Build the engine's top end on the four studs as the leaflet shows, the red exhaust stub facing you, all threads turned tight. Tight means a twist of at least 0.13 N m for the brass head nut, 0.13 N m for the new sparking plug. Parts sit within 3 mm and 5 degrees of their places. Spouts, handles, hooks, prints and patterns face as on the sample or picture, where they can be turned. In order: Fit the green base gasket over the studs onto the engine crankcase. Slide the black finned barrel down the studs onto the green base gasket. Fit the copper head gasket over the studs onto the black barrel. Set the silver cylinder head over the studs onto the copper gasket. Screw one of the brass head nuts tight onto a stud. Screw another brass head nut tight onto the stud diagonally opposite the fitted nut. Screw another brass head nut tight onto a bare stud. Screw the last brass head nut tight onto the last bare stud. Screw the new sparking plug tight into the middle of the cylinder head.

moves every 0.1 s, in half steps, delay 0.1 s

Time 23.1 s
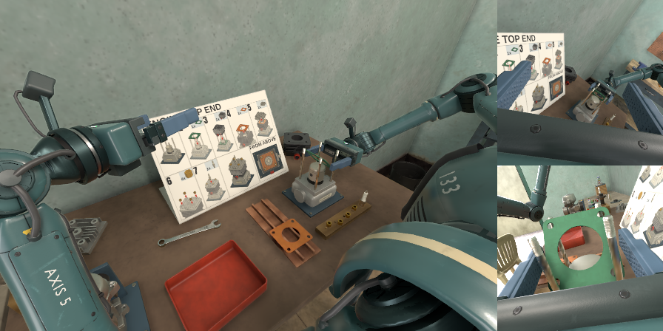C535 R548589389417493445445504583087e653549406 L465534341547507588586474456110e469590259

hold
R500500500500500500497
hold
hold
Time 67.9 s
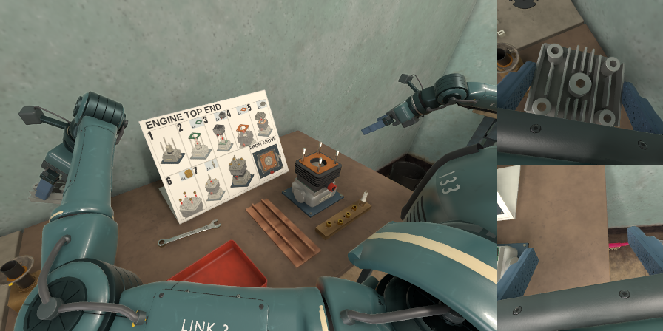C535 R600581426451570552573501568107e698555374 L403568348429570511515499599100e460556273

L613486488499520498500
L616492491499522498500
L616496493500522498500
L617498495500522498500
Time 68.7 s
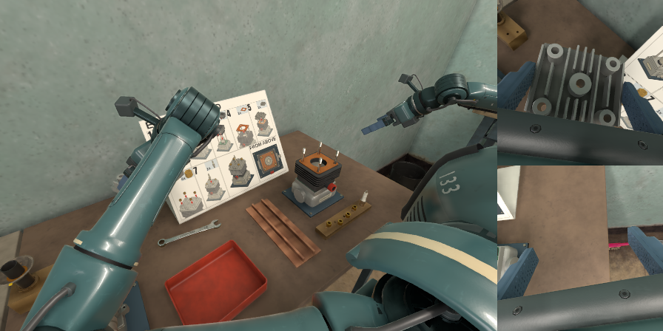C535 R600581426451570552573501568107e698555374 L450565346436570533545499589100e460556263

L617504518500524498500
L617504520499522498500e497486551
L618504524499522498500e502470558
Re500504502 L617506528500522498500e502452563
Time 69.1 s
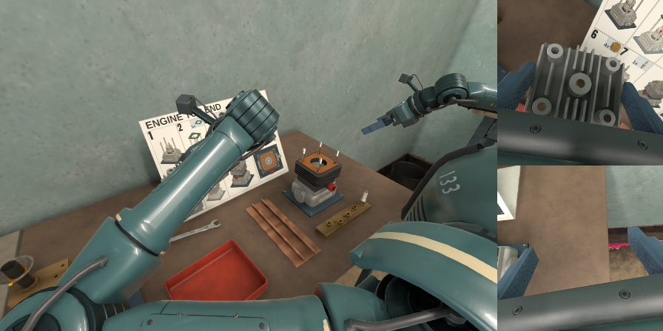C535 R600581426451570552573501568107e698555374 L475565350443570543559499580100e460553272

L614508531500522498500e510444565
L612508531500522500500e517434569
L612506531500520500500e526426575
L612506531500518498500e538420578
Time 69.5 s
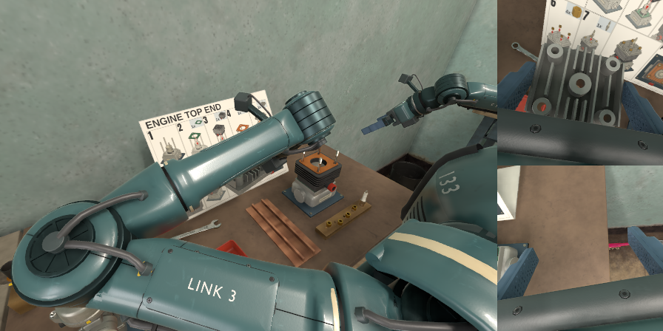C535 R600581426451570552573501568107e698555374 L498567356450569552571499570100e463539287

L612506531499518498500e547428582
L612506531500518500500e557436585
L610506530500516500500e565446585
L606504529500514500500e569460584
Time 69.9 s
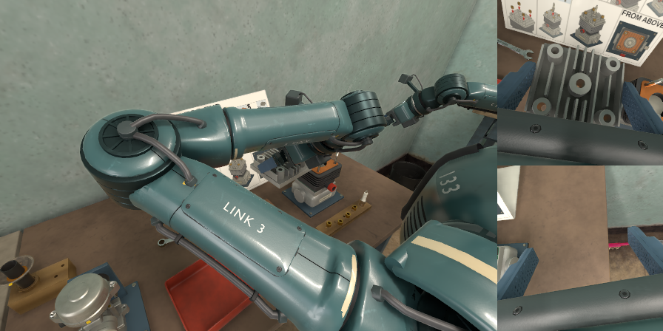C535 R600581426451570552573501568107e698555374 L519568362456569557579500562100e471528301

L596504527500512500500e567478577
L579502522500508500500e559486561
L556502516e544484538
L533500508e530482518
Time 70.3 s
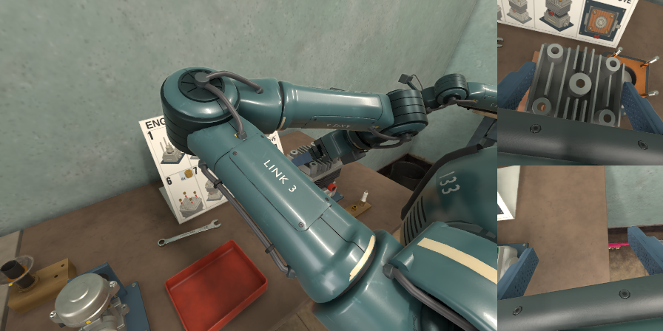C535 R600581426451570552573501568107e698556374 L539569368460570559583500556100e488521318

L515500504e513488507
Le502496500
L500498500502502500500
hold
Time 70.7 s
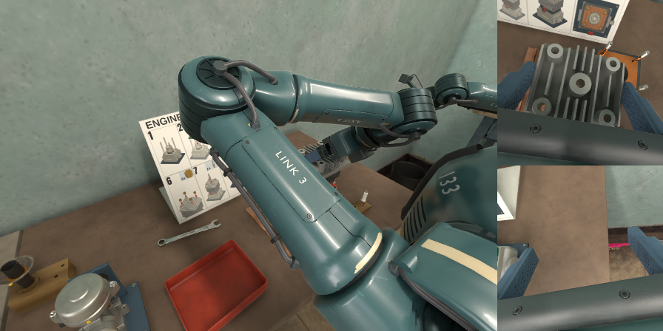C535 R600581426451570552573501568107e698556374 L541569368460570560583499556100e490520319

hold
L500490500
L501480502
L506474518
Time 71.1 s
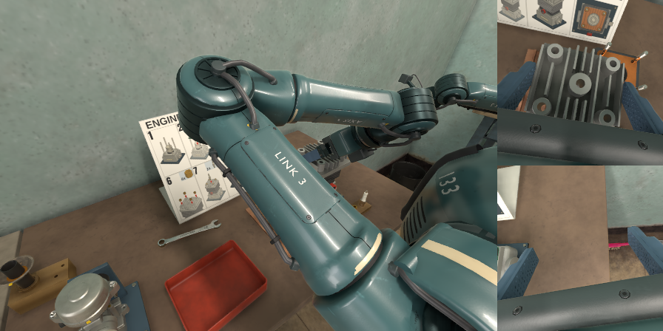C535 R600581426451570552573501568107e698556374 L541567368461569560583499555100e490519319

L513480538
L524498568
L529516586500498500500
L529524586
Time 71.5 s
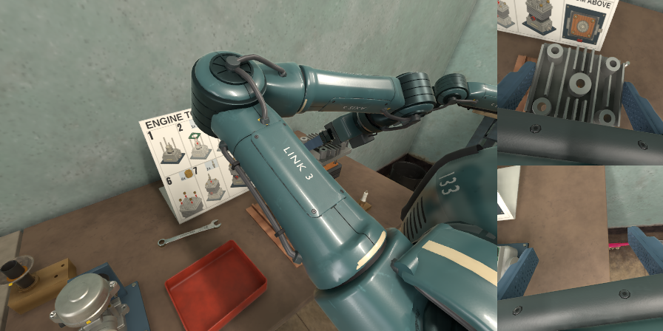C535 R600581426451570552573501568107e698556374 L545567381460570559583500556100e496520325

L525520572
L517518546
L509516523
L502510507
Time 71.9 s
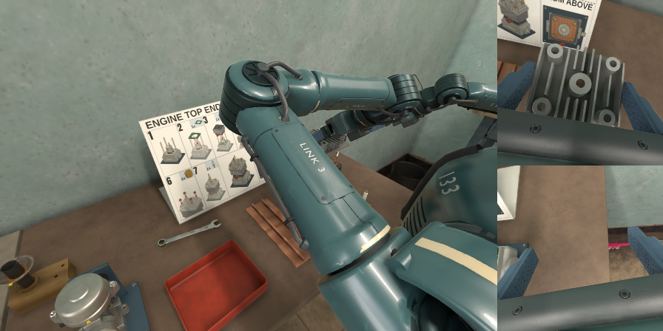C535 R600581426451570552573501568107e698556374 L549570391460570559583500556100e501523330

L500502502
hold
hold
L500504500
L500510500
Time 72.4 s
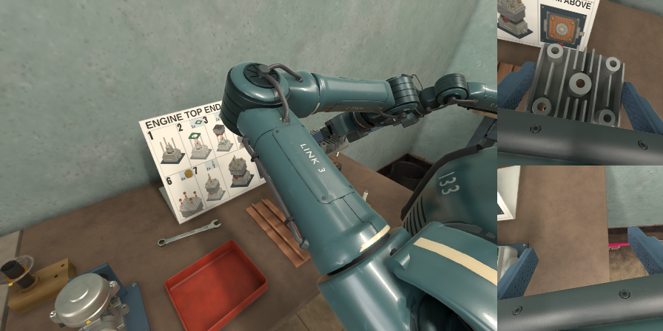C535 R600581426451570552573501568107e698556374 L549571392460570560583499556100e501524330

L502514499
L502512499500502500500
L500510500
L498508500
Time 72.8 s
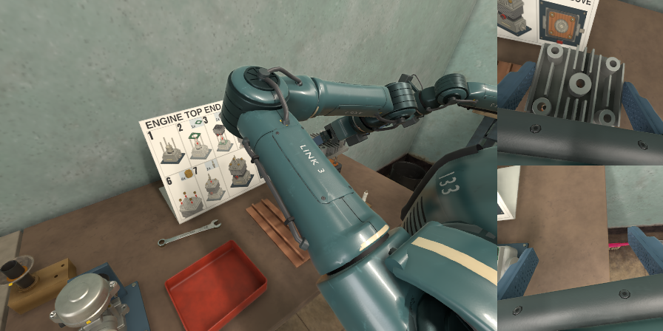C535 R600581426451570552573501568107e698556374 L549574392461570560583500555100e501525331

L500508500
L502506500
hold
L500500498
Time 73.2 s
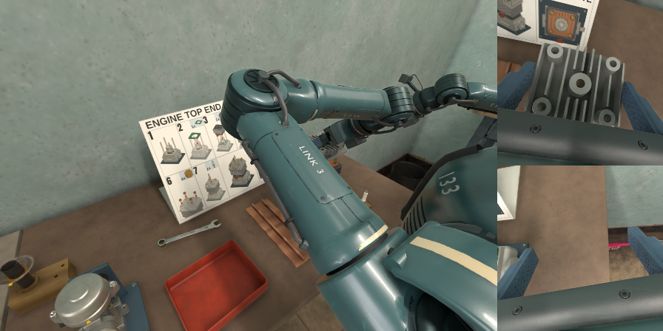C535 R600581426451570552573501568107e698556374 L549576392461570560583499555100e501526331

hold
hold
L500508500
L500516500e503500503
L500526500
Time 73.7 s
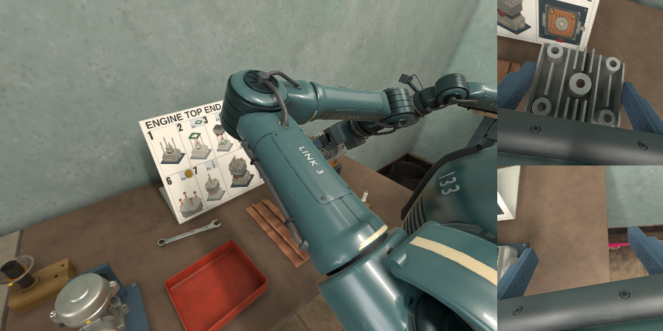C535 R600581426451570552573501568107e698556374 L549577392461570560583499555100e501526331

L500528500
L500532500
L500528500
L500522498
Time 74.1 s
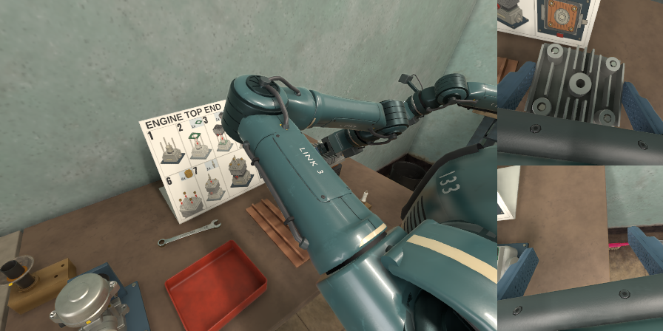C535 R600581426451570552573501568107e698555374 L549584392461570560583499555100e502529333

L500514500500500500510
L500506500
L500502500
hold
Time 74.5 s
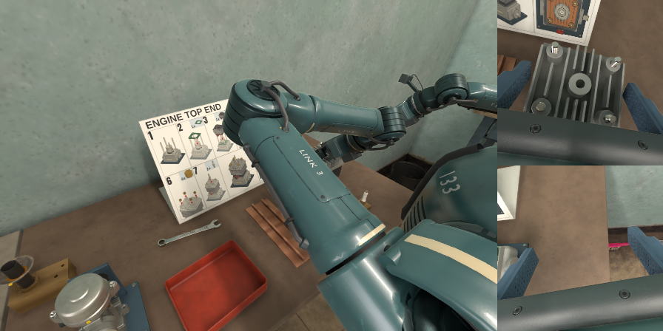C535 R600581426451570552573501568107e698555374 L549586392461570560583499555110e502530333

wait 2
R494502492499494498460 L500490500
R487504480497486497460 L500478500
R476508463495470495460 L498456500
R468510448494456492460 L491442496
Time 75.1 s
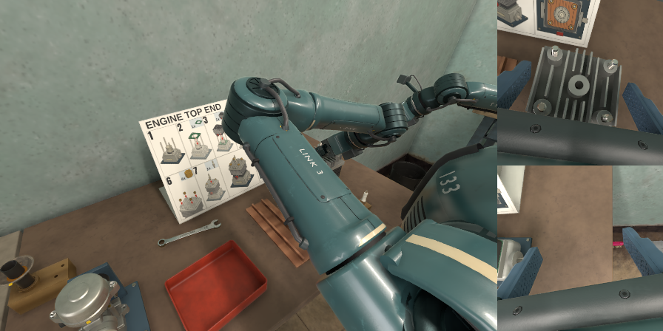C535 R598582422447572545565500576088e697555375 L549581392461570560583499555110e501528332

R461512436493442488460 L466444481500502500500
R458514431492432483460 L439458464500504500500
R458514429494426482460 L420484450500506500500
R462512430496424483462 L411502446500506500500e415502422
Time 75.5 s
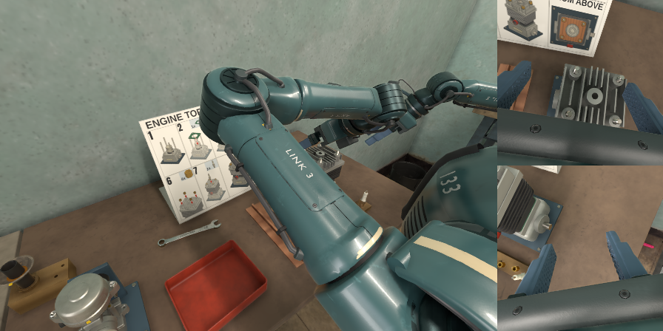C535 R589585408442580515524499597052e693552381 L538572385462569561585499553110e490524322

R467512436499424481500 L407514445498506501500e415510414
R470512439501424482500e446462550 L406514447498506501500e419516405
R472512441504424483500 L408514449500508500500e424526396
R475512444506426483500 L408514449500508500500e430530387
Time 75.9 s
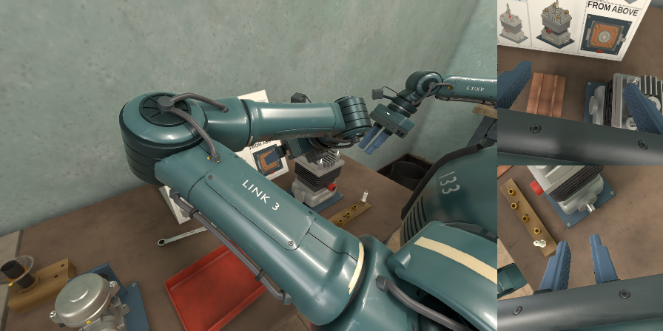C535 R583588395454588486469499595023e682544391 L518575374465569563587500549110e472527302

R477512446509426482500 L405514451500506500500e440536379
R476512448510424484500 L405512453500506500500e452540372
R476512450514424487500 L405512451500506500500e464544367
R475512452516426487500 L408510447500506500500e477546364
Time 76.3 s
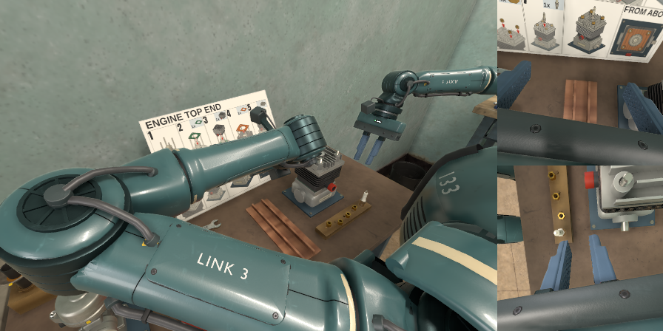C535 R578590386474593474429499570023e670539398 L500577365467569564589501545110e464533283

R475510452517426490500 L411510444500506500500e493546366
R475510454517426492500 L417512439500506500500e507546368
R473510454518424494500 L430508443500504500500
R471512453519424497500 L447508449500502500500
